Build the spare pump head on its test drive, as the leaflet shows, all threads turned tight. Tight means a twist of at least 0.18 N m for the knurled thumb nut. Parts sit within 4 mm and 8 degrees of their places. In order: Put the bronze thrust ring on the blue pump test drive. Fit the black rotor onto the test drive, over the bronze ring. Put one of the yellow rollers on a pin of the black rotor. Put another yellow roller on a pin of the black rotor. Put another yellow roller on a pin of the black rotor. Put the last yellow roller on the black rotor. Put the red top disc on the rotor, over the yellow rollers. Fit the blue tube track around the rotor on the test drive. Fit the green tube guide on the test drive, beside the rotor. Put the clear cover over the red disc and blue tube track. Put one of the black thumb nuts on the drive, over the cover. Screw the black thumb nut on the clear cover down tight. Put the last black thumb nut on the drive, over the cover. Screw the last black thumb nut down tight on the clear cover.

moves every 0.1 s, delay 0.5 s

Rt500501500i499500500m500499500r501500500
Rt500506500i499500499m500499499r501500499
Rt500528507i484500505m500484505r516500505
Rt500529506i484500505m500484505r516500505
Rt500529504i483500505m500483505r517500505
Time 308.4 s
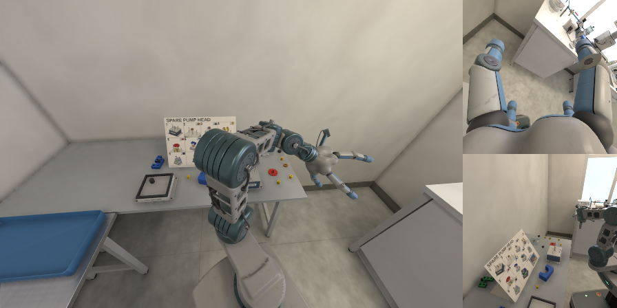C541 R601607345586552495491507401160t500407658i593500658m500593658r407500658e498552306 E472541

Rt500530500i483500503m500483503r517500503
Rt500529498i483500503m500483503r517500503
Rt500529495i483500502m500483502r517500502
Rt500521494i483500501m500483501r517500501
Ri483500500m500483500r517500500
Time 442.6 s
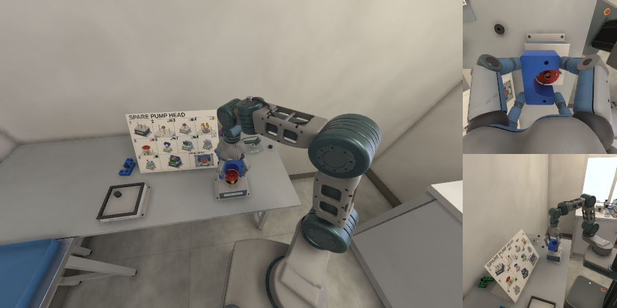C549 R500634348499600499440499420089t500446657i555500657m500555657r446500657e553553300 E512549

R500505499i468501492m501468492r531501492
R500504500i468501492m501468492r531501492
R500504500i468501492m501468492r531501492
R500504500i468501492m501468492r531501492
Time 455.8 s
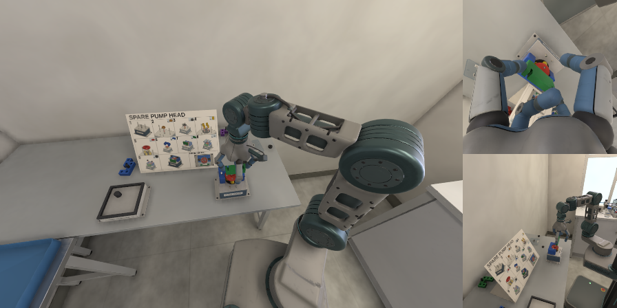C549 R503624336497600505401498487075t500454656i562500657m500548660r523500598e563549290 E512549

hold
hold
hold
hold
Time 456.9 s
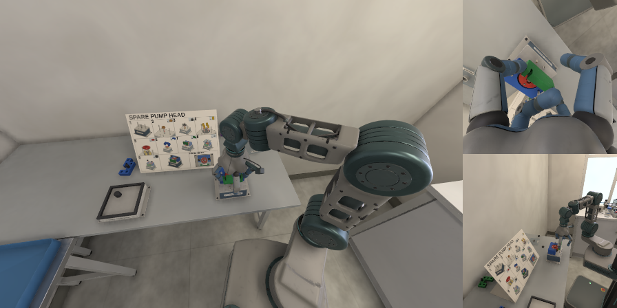C549 R502630333497600505401497486075t500454656i562500657m500548660r523500598e562549290 E512549

R500505500
R500505500
R501505500
R501505500
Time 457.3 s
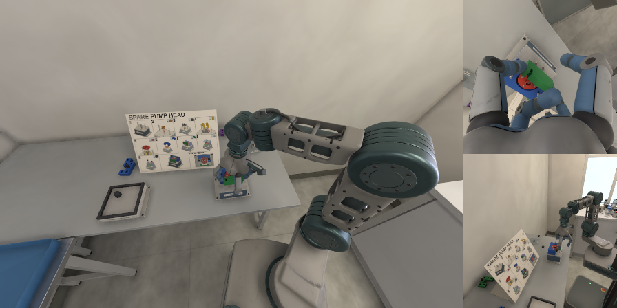C549 R502632333492600504401493486075t500454656i562500657m500548660r523500598e564549289 E512549

R500505500
R500505500
R500506500
R500506500
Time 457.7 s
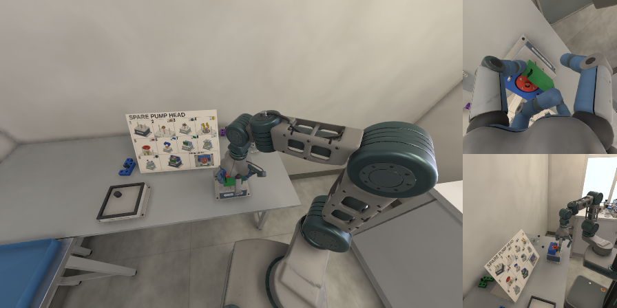C549 R502634333492600504401493486075t500454656i562500657m500548660r523500598e564549289 E512549

R500505500
R500505500
R500504500
R500502500
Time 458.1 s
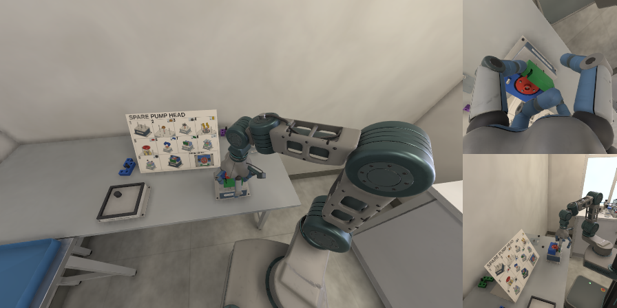C549 R502637333492600504401493486075t500454656i562500657m500548660r523500598e563550290 E512549

R500501500
R500501500
R500501500
R500501500
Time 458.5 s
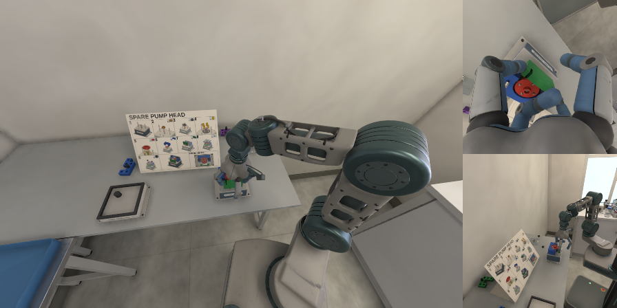C549 R502639333492600504401493486075t500454656i562500657m500548660r523500598e562550290 E512549

R500502500
R500502500
R500502500
R500504499
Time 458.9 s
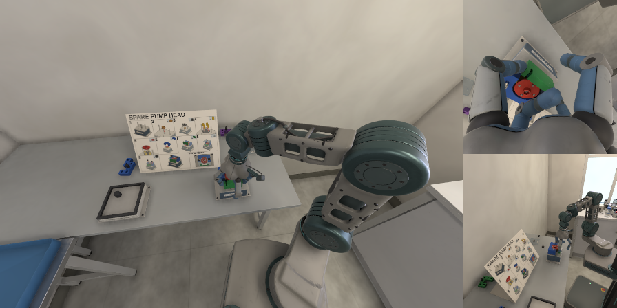C549 R502640333492600504401493486075t500454656i562500657m500548660r523500598e562550290 E512549

R500504499
R500503500
hold
R500501500
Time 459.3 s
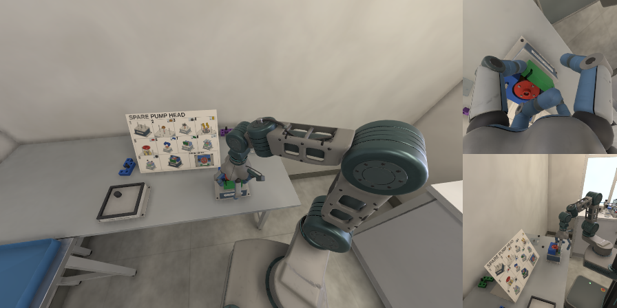C549 R502640333492600504401493486075t500454656i562500657m500548660r523500598e562550290 E512549

R500501500
R500501500
R500501500
hold
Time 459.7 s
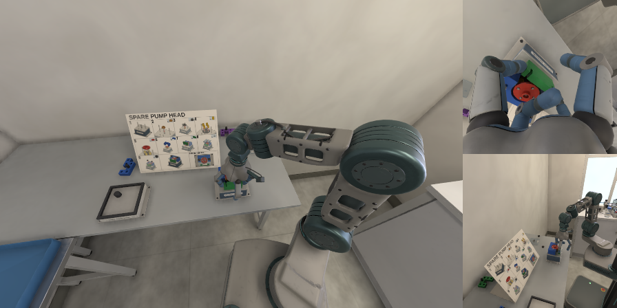C549 R502642333492600504401493486075t500454656i562500657m500548660r523500598e562550291 E512549

hold
Rt500490500m500508500
Rt500483500m500512500
Rt500480499m500513500
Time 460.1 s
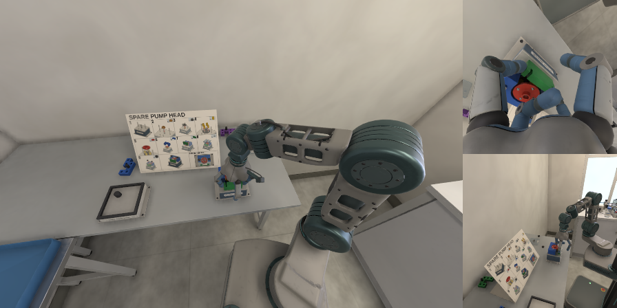C549 R502643333492600504401493486075t500454656i562500657m500548660r523500598e561550291 E512549

Rt500491500m500508499
Rt500503501m500500499
Rt500508501m500497498
Rm500496499
hold
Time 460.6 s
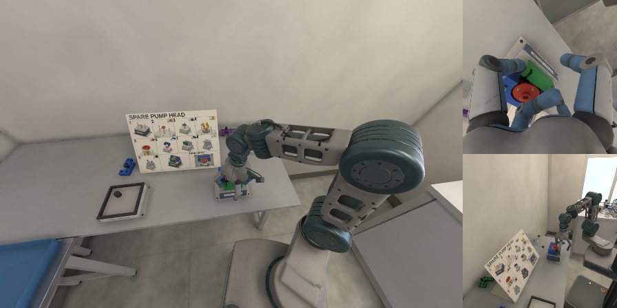C549 R502643333492600504401493486099t500439656i562500657m500557660r523500598e561550291 E512549

Rm500499499
hold
hold
R500495500
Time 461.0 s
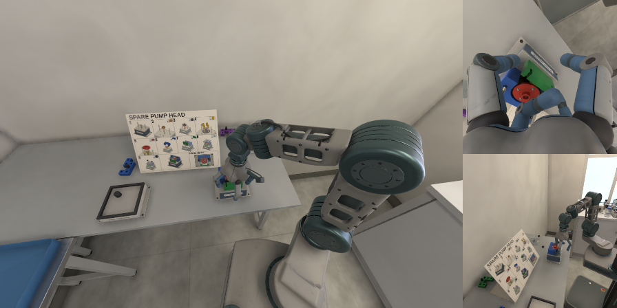C549 R502643333492600504401493486096t500442657i562500657m500557658r523500598e561550291 E512549

R501488500501500500500
R503477502502503500500
R506470505504509502500
R511473512510521505500
R517481519516532509500
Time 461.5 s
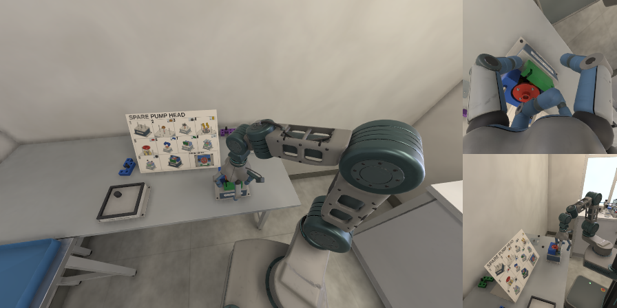C549 R502642333492600504401493486093t500444657i562500657m500556657r523500598e562550291 E512549

R520487524517538512500
R521490527516540515500
R522495529514541517500
R523500529513541519500
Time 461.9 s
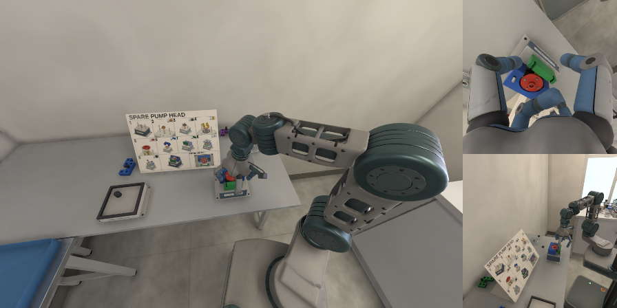C549 R505631336490599513401490501093t500444657i562500657m500556657r523500598e568549286 E512549

R523504530512540522500e505499492
R523507531510539525500
R524509530509538527500
R523512532508537530500
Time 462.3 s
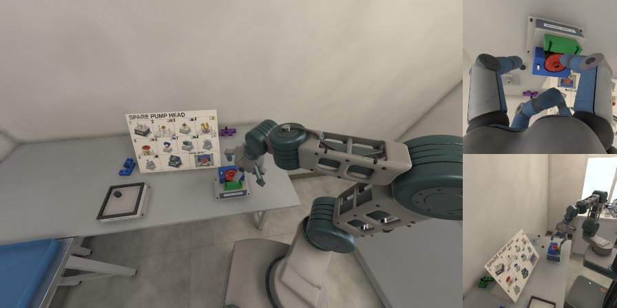C549 R514626348486589543421464550093t500444657i562500657m500556657r523500598e578550280 E512549

R524516533505535534500
R526519532503533538500
R525523532499530542500
R524526531496526544500
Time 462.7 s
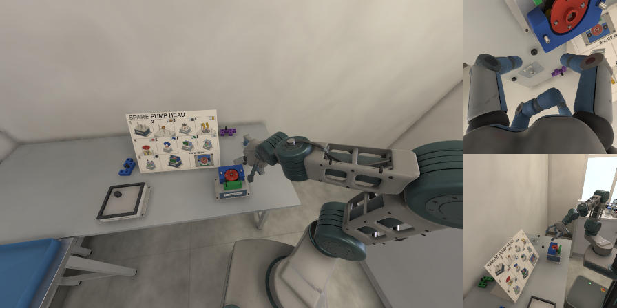C549 R524629362488576563478436574093t500444657i562500657m500556657r523500598e579549278 E512549

R522526528494521541500e502509524
R519524524492516537500
R516520518492512531500
R512517515493508524500
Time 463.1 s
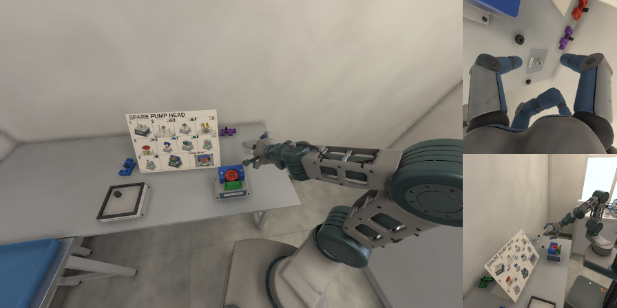C549 R534636376484566573550442564093t500444657i562500657m500556657r523500598e575549280 E512549

R508512509495505516500
R505507505497502510500
R502503503498501505500
R500501501
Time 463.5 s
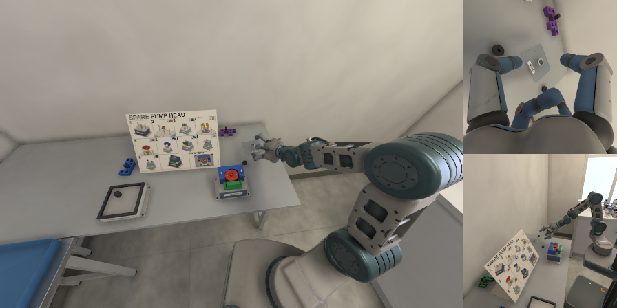C549 R543647387468561572587490548093t500444657i562500657m500556657r523500598e577554291 E512549

hold
hold
Rt500511500i489500500m500489500r499500508
Rt500515502i490500502m500492502r495500513
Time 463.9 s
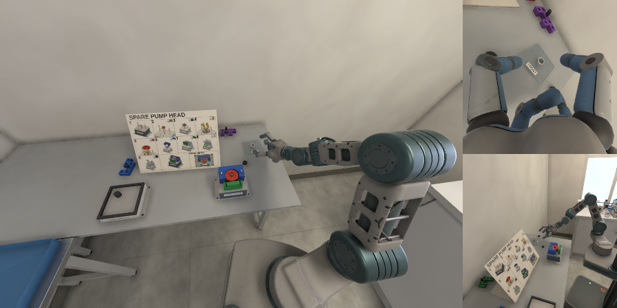C549 R544649389462559571590503544093t500444657i562500657m500556657r523500598e580557297 E512549

Rt500515502i490500502m500492502
Rt500515500i491500501m500492501r494500512
Rt500515499i489500500m500490500r493500512
Ri488500500m500489500r493500512
Ri489500499m500489499r492500511
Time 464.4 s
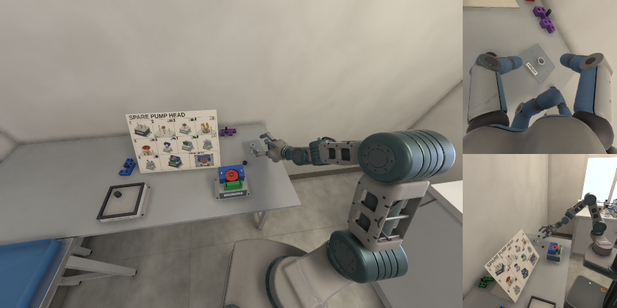C549 R544649389462559571589503544084t500449657i558500657m500552657r523500602e580557297 E512549

Ri489500499m500489499r491500511
Ri489500499m500491499r491500511
Ri490500499r490500511
Rr490500510
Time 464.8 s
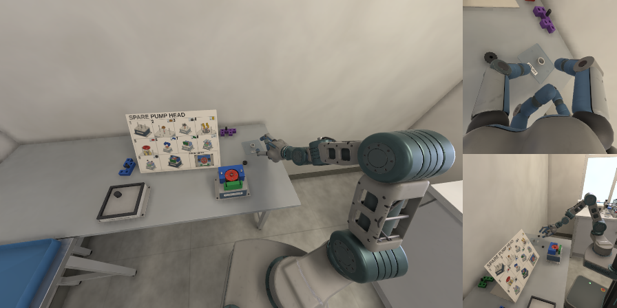C549 R544649389462560571589503545055t500468658i546500659m500542659r516500616e580557297 E512549

Rr489500510
Rr489500509
Rr488500509
Rr487500508
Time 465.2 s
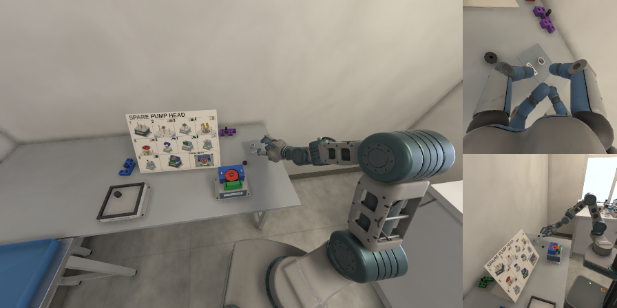C549 R544649389462560571589503545039t500472658i534500658m500530658r506500629e580557297 E512549

Rr490500507
Rr492500505
Rr495500504
Rr495500504
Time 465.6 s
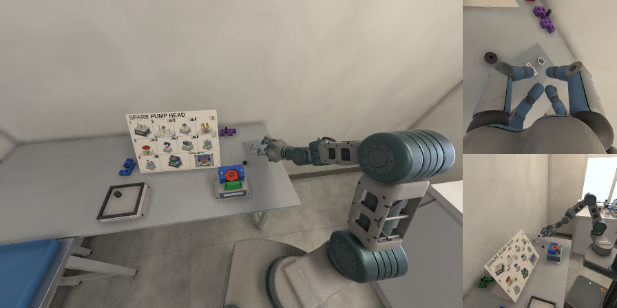C549 R544649389462560571589503545037t500472658i529500657m500528658r494500641e580557297 E512549

Rr496500504
Rr496500504
R500500501i499500500r493500506
R498501503498499498500
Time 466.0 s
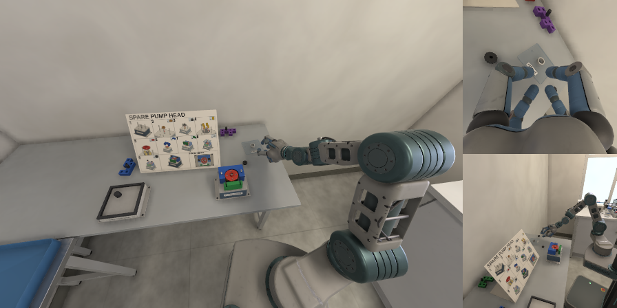C549 R544649389462560571589503545037t500472658i529500657m500528658r482500649e580557297 E512549

R496502506495497494500
R493503512491494488500
R490504518487491482500
R487506525482487478500
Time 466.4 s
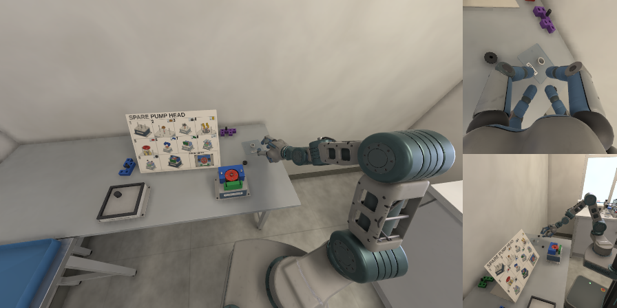C549 R544649389462560571589503545037t500472658i529500657m500528658r477500653e580557297 E512549

R484507530478484475500
R484508532475482475500
R483509530475481477500
R485509527477482481500
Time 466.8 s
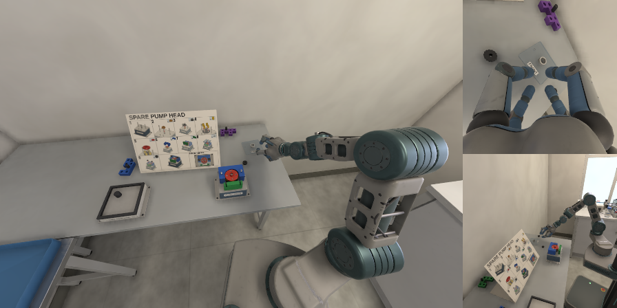C549 R542651393466571562586497550037t500472658i528500657m500528658r472500657e576557302 E512549

R487511522480485486500
R491517514486490491500
R496521507493495495500
R499517502
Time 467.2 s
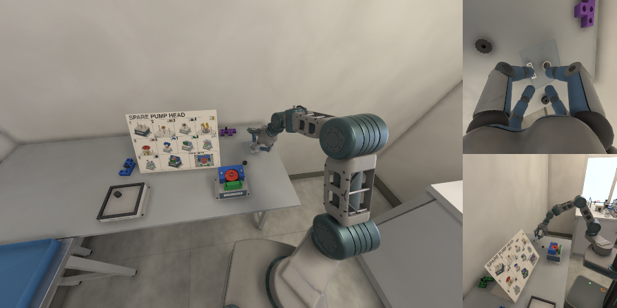C549 R536654404484595528568490573037t500472658i528500657m500528658r472500657e562566326 E512549

R500512500
R500506500500500500500
hold
R500500500
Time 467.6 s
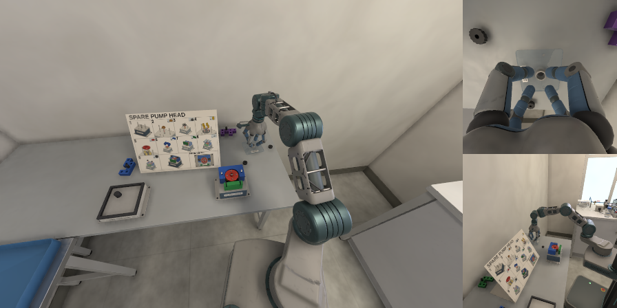C549 R532660411499600501551500586037t500472658i528500657m500528658r472500657e550580343 E512549

hold
Rt500505500i495500500m500494500r505500500
hold
Rt500505500r505500500
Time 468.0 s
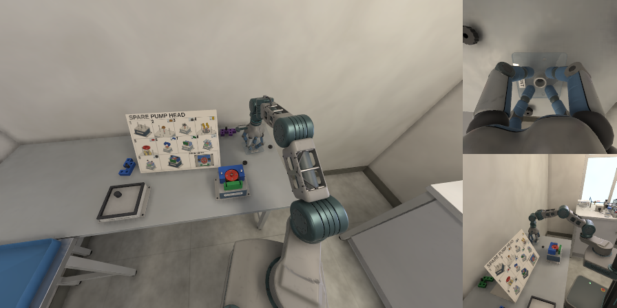C549 R532665412500600500551500586037t500472658i528500657m500528658r472500657e549581344 E512549

Rt500505500i495500500m500494500r505500500
Rt500505500i495500500m500494500r505500500
Rt500505500i495500500m500499500r505500500
Rt500501500i495500500r499500500
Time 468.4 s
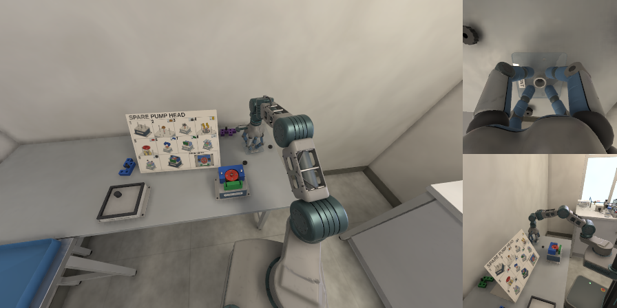C549 R532665412500600500551500586033t500474658i526500657m500526658r474500657e549581344 E512549

Rt500503498i497500498m500494497r505500497
Rt500506497i492500496m500488495r510500495
Rt500505498i495500497m500490496r509500496
hold
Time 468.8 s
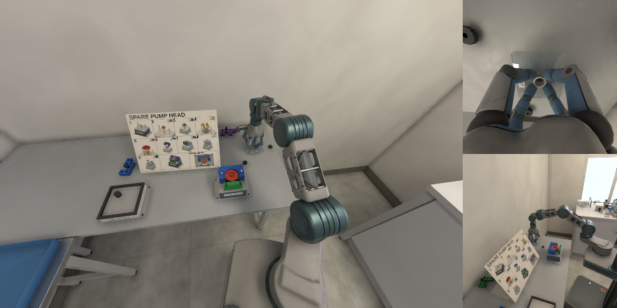C549 R532665412500600500551500586022t500480658i520500658m500521659r479500658e549581344 E512549

Rr507500497
hold
Ri494500497
hold
R500499500
R500494500
R500487499
R499476497
R496467492
R489463477500501500500t500505497r508500497
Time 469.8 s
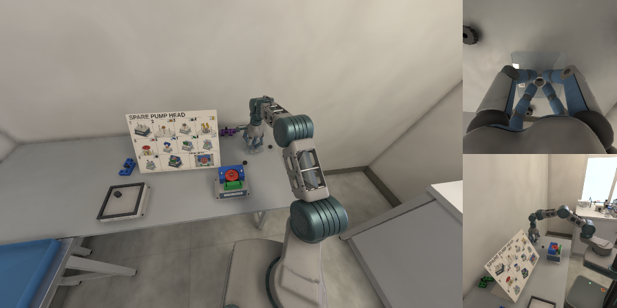C549 R532665412500600500551500586021t500480658i519500657m500520658r479500657e549581344 E512549

R483462463500502500500t500506497i493500497m499490496r509500496e503471468
R480462455500502500500i492500496m499489495r510500496
R480463453499502500500
R478466452499502500500m499489495
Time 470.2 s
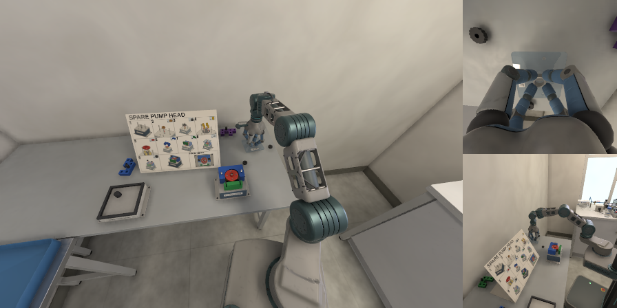C549 R531655410500600500551500586021t500480658i519500657m500520658r479500657e549577341 E512549

R477469450499503500500
R476474447499503500500
R475479446499503500500
R474485445499503500500
